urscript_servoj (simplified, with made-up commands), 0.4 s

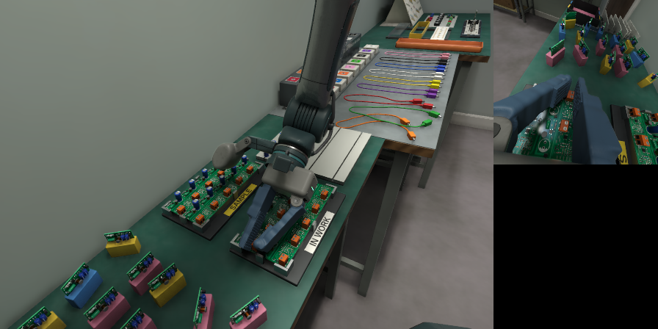R joints -11 70 99 89 58 12, 503 309 41, -9 84 -53, 99 11 1, 9. Torso joints 316. Base. Camera 285 518 424, 57 -57 -59, -75 -65 -9
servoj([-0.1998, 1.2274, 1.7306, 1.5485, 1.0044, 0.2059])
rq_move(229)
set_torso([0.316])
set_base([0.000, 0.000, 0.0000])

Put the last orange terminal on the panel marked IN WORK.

servoj([-0.1993, 1.2383, 1.7225, 1.5513, 1.0035, 0.2026])
rq_move(200)
